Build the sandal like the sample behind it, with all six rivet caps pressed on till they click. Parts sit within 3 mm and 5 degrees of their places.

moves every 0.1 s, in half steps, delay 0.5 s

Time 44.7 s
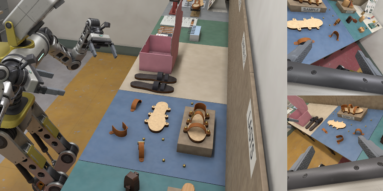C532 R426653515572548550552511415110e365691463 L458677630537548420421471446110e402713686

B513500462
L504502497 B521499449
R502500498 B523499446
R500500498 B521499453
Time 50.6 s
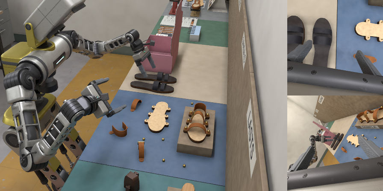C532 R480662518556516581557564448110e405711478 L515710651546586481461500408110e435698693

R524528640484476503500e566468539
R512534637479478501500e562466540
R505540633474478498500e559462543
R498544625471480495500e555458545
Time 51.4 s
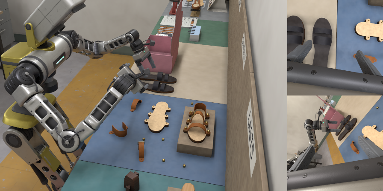C532 R498673574521533592568562462110e436703496 L515710651546587481461500408110e435698693

R489560563468488487500e529458537
R492558551470488485500e524458534
R494558540470490485500e520462533
R499552528471492484500e517464532
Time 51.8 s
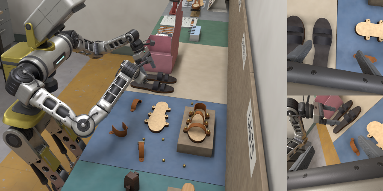C532 R496684599511553584577549459110e447693505 L515710652546586481461500408110e435698693

R503548520474492486500e516464528
R504544513476494485500e513468525
R505538509478496486500e510474522
R506530504482496489500e507478521
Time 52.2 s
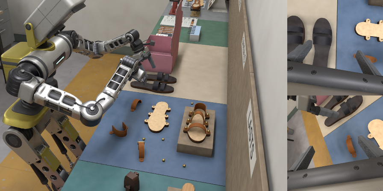C532 R494697612510571570585530458110e454684513 L515710652546586481461500408110e435698693

R507524502484496491500e506480517
R508518499487496492500e504482511
R504514499492498494500
R504508499495500497500
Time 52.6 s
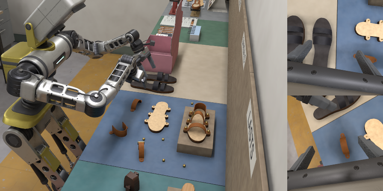C532 R494707616515582556590512458110e457677520 L515710652546586481461500408110e435698693

R502502499497500499500
R500500500
hold
hold
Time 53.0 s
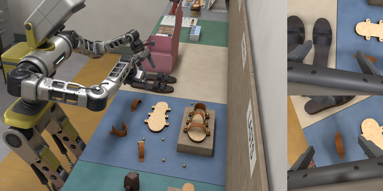C532 R496712616519586547592502460110e458672523 L515710652546586481461500408110e435699693

R503516501500500500460
R505534503500500500460
R505548503500500500460
R503552503500498500479
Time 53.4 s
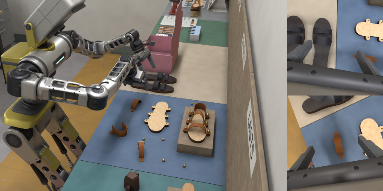C532 R496713616520587546592500460110e459672524 L515710652546586481461500408110e435698693

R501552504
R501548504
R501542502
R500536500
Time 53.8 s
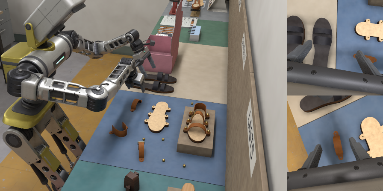C532 R497718616520587546592500460070e458674525 L515710652546586481461500408110e435698693

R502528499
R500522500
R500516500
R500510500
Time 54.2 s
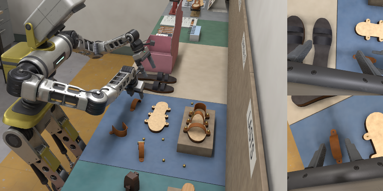C532 R497729617519587546592500461048e457679526 L515710652546586481461500408110e435698693

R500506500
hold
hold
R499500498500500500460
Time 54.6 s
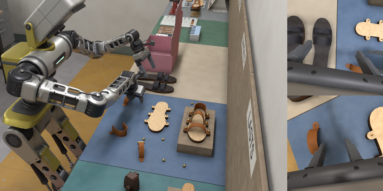C532 R497734617520587546592500461048e456682527 L515710652546586481461500408110e435698693

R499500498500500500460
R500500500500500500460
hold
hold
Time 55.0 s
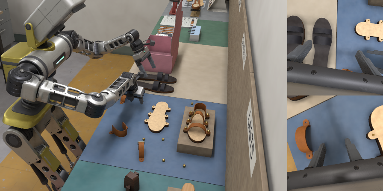C532 R497736617520587546592500461048e456683527 L515710652546586481461500408110e435698693

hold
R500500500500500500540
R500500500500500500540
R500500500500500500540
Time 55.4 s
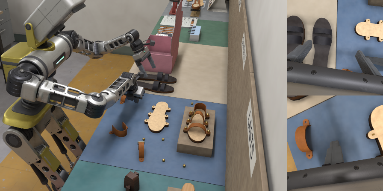C532 R497736617520587546592500461000e456683527 L515710652546586481461500408110e435699693

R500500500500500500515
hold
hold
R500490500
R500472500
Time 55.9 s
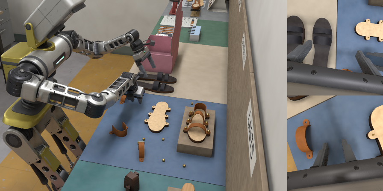C532 R497736617520587546592500461042e456683527 L515710652546586481461500408110e435699693

R500450487500506500500
R497432465500518500500
R492430437500526500500 L494498496501494502500
R488440415500528500500 L484494491501482504500
R487454399500528500485 L476490485501470504500
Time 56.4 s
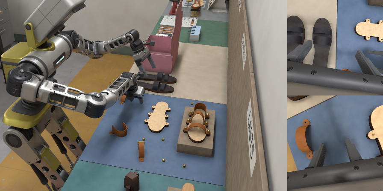C532 R497735617520587546592500461048e456683527 L515710652546586481461500408110e435699693

R487464393500530500500 L466490480501460504500e512492498
R484472389501530502500 L458494474500450506460e519474506
R483478387501530502500 L450498470501444508460e531460511
R483482387500530500500 L446504470499440511460e539464502
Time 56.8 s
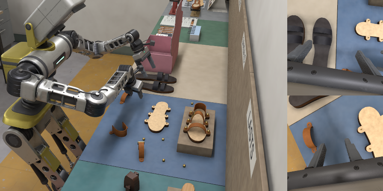C532 R496722610525587543587500451048e457676518 L514710651546587482463500407110e435698693

R483486386498530501500 L443512469499438509500e544478487
R485488385499530503500 L445520468497438509460e545488478
R485492385499530503500 L447528467495438510473e547472484
R483494386498528501500 L450536470494438508500e544456494
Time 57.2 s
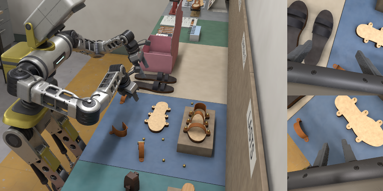C532 R493713587534586537574500433033e452672498 L507708647546588495491500400110e438696694

R481494386500528500500 L454544477494438508500e539464489
R483494386500530500500 L462548481494442508500e528486484
R483498386500530500500 L472550486494446506500e516502484
R483500386500530500500 L480546492495454504500e509504490
